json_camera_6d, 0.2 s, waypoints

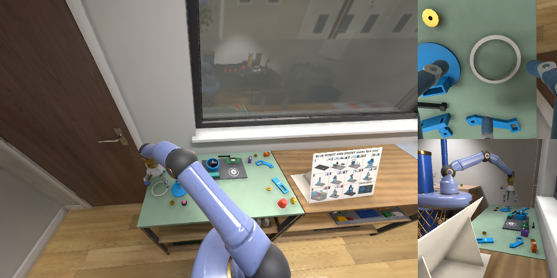R -292 246 831, 0 75 66, -79 -40 46, 109, tips 0 -63 147, 54 31 147, -54 31 146. Base. Camera 1624, 0 -75 -66
{"arm": {"position": [-0.292, 0.246, 0.831], "rotation": [-0.607, 0.526, -0.596, -0.795, -0.399, 0.458], "gripper": 0.109, "thumb": [0.000, -0.063, 0.147], "index": [0.054, 0.031, 0.147], "middle": [-0.054, 0.031, 0.146]}, "base": [0.000, 0.000, 0.000]}

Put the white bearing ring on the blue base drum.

{"arm": {"position": [-0.310, 0.260, 0.832], "rotation": [-0.588, 0.532, -0.609, -0.808, -0.392, 0.439], "gripper": 0.110, "thumb": [0.000, -0.062, 0.147], "index": [0.054, 0.031, 0.147], "middle": [-0.054, 0.031, 0.146]}, "base": [0.000, 0.000, 0.000]}
